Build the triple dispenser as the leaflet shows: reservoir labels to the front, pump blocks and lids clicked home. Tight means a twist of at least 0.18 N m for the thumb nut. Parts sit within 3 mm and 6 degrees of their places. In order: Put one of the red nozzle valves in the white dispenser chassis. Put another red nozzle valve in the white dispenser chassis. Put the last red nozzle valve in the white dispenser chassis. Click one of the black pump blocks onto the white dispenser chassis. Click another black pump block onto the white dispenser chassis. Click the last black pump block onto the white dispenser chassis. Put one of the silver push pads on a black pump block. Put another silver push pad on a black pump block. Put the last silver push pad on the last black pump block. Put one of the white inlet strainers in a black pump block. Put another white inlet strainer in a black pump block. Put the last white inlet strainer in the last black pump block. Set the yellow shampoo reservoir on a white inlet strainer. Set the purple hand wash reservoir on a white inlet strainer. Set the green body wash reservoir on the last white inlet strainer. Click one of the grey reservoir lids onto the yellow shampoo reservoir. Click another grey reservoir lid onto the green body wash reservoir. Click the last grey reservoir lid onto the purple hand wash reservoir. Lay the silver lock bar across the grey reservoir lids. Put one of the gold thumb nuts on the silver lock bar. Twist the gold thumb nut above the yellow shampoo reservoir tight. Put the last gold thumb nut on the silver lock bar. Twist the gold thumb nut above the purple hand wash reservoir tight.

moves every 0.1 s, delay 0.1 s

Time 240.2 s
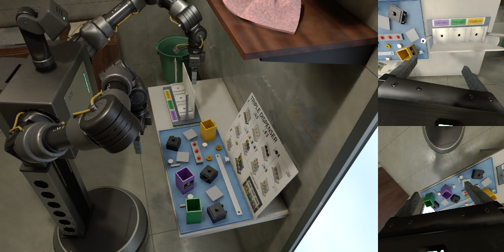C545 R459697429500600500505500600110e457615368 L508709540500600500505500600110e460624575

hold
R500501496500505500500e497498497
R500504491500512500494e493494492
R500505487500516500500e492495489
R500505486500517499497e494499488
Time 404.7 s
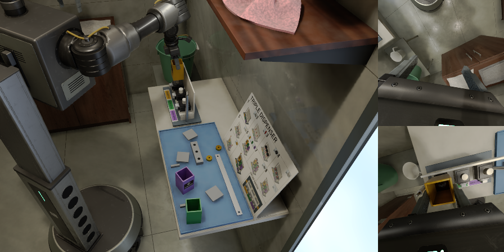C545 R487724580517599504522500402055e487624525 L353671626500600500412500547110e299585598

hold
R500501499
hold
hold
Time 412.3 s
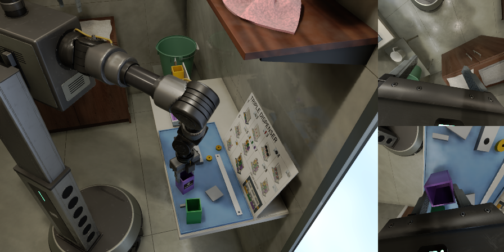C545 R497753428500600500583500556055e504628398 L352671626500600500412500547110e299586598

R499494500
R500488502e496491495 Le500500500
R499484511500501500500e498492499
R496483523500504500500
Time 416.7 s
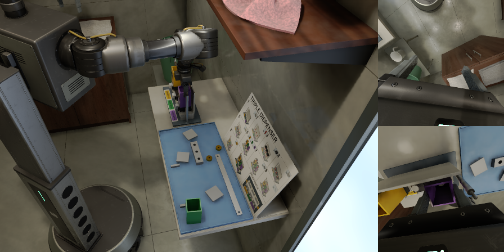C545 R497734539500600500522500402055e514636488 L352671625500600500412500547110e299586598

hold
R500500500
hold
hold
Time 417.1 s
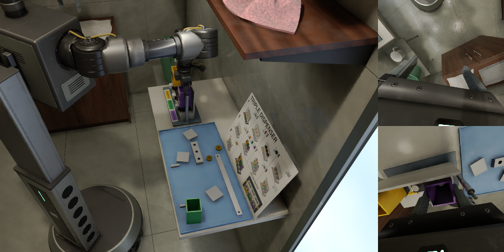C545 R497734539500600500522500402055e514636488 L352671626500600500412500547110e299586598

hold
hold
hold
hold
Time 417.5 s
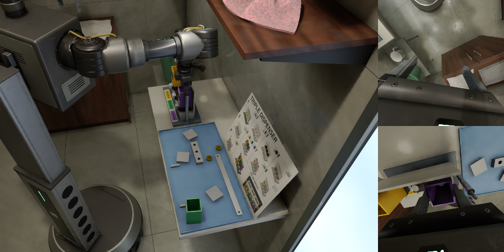C545 R497734539500600500522500402055e514636488 L352671626500600500412500547110e299586598

hold
R500500500500500500510
R500500500500500500507
R500501500
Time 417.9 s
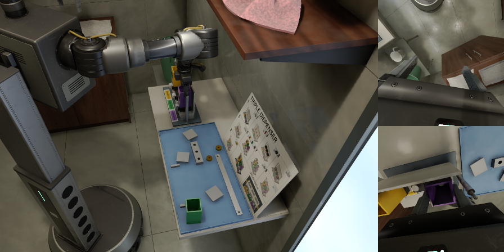C545 R497734539500600500522500402055e514636488 L352671626500600500412500547110e299586598

hold
R500501499
R500496499
R500489499
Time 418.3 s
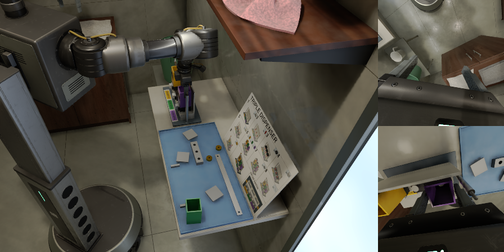C545 R497734538500600500522500402062e514636488 L352671626500600500412500547110e299586598

R499481500
R499477499500501500500
R493479490500503500500
R486486478500505500500
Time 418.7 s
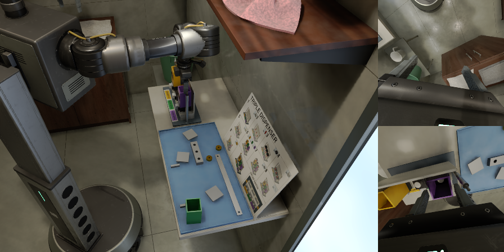C545 R496726538500600501521501402062e515633486 L352671626500600500412500547110e299586598

R482494464499511500500
R483499453499519500500
R486503448500527500500e510504463
R491505447500533501500e509502460
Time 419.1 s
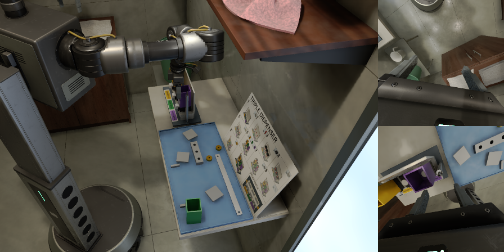C545 R489724522501600500501500400062e518632477 L352671626500600500412500547110e299586598

R496506449500536501500
R499506450499537500500
R501506450499536500500
R504506451500536500500
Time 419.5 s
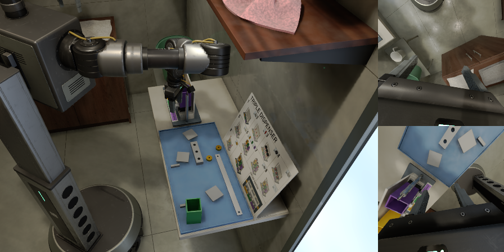C545 R487726501501600500451501413062e521633460 L352671626500600500412500547110e299586598

R505507451500536501500
R506507450500537501500
R508506450500536500500
R508506452500536500500
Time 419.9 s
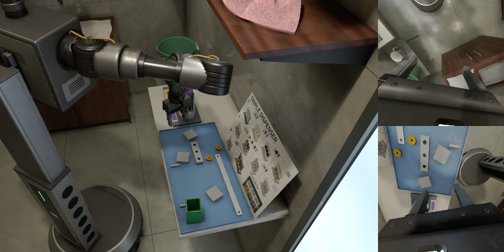C545 R489729481500600500414500449062e520635437 L352671626500600500412500547110e299586598

R509507452499536500500
R509507451499536500500
R510506451500536500500
R510506452500536500504
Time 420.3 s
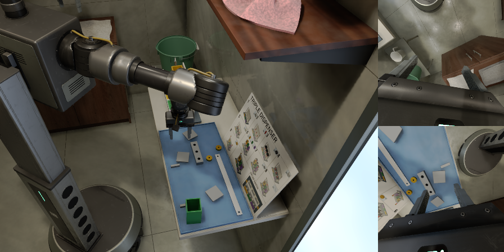C545 R493732460500600500400500499062e513633414 L352671626500600500412500547110e299586598

R510506452500536500500e471489451
R510506451500536500500e468490454
R511506453501535500500e467491457
R511506451500536500500e468491463
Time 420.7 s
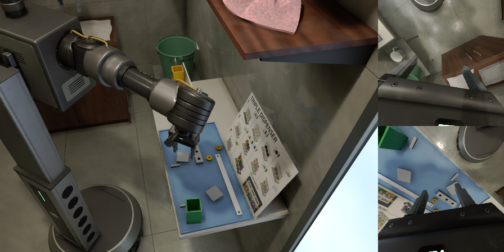C545 R497735440500600500413500550066e501628394 L352671625500600500412500547110e299586598

R511506452500536500500e470492469
R511506451500536500500e470493472
R510506451500534500500e472495476
R510506450500533500500e472496478
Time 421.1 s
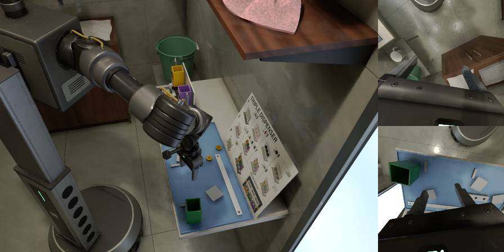C545 R501737423500600500444500583066e488624380 L352671626500600500412500547110e299586598

R510506449500529499500e474497481
R509506451500523499500e475500483
R507507459500516500500
R505511469500509500500
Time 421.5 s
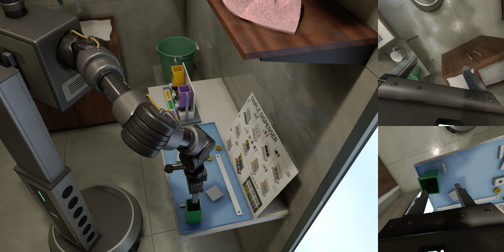C545 R505740400500600500485500599066e477623372 L352671625500600500412500547110e299586598

R503512481499504500500
R502512492
R501508499
hold
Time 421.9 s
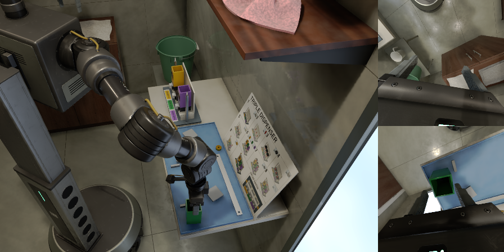C545 R507745393500600500491500600066e475626371 L352671625500600500412500547110e299586598

hold
hold
hold
R498503502
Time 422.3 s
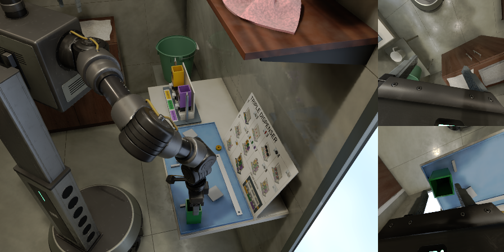C545 R506745393500600499491500600066e476626371 L352671626500600500412500547110e299586598

R497506503
R498509503
R499511501
R500512500
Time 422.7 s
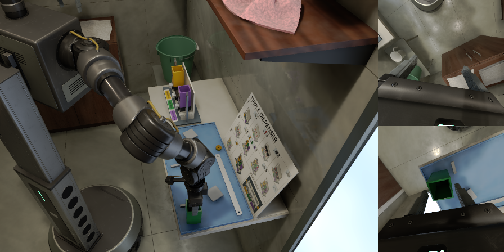C545 R506747394500600499491501600066e476628371 L352671626500600500412500547110e299586598

R500512500
R500509500
R500506500500500500478
hold
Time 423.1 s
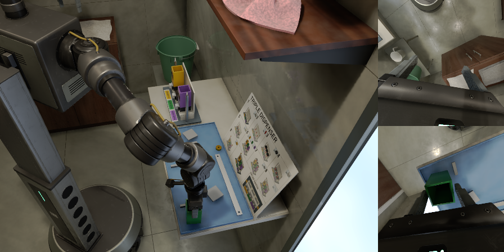C545 R506752394500600499491501600066e478631372 L353671626500600500412500547110e299586598

R499501500
hold
R500499500
R500494500
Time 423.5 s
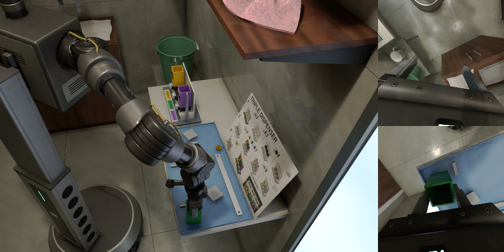C545 R506753394500600499491501600055e478632373 L352671626500600500412500547110e299586598

R498488501500499500500
R492485509500498500500
R485486519500496500500
R479490533500491500500e502497500
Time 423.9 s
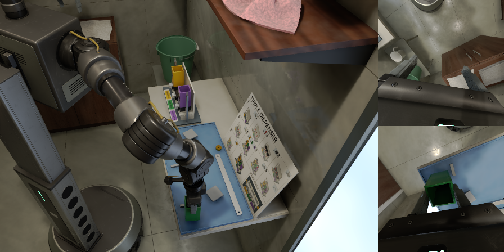C545 R505749395500600500490500599055e477629372 L353671625500600500412500547110e299586598

R475492544500486500500e508502506
R474493551501481500500
R475493552501476500500
R476492553500471501500
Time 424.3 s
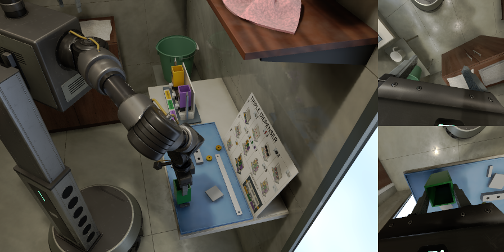C545 R494745414500600500467500595055e480628374 L352671626500600500412500547110e299586598

R477491552500468501500
R479491553500467500500e550500549
R479491553500467500500e552501562
R478491554500466501500e547509568
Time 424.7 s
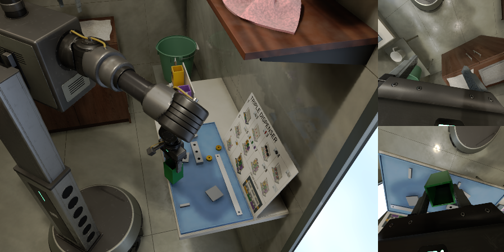C545 R485741436501600500429501570055e497629388 L352670625500600500412500547110e299586598

R479491554500467501500
R480491554500467500500
R481490555500466500500
R482490554500466500500
